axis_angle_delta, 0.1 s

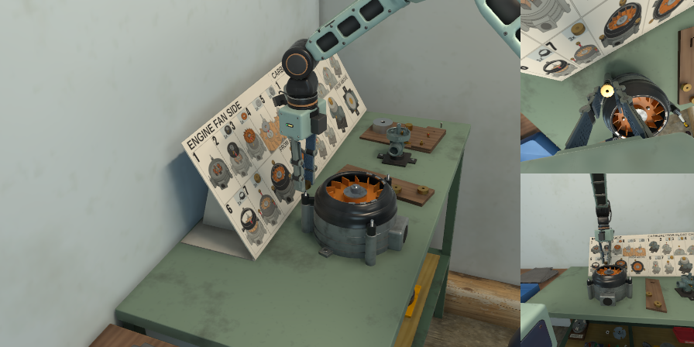R 582 -108 143, 0 0 -100, -21 -98 0, 26. Base. Camera 139 925 807, 41 -76 -50, -90 -44 -6

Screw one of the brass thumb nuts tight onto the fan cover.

position: 0.0 0.0 -0.5; gripper: 1.3
base: 0.0 0.0 0.0
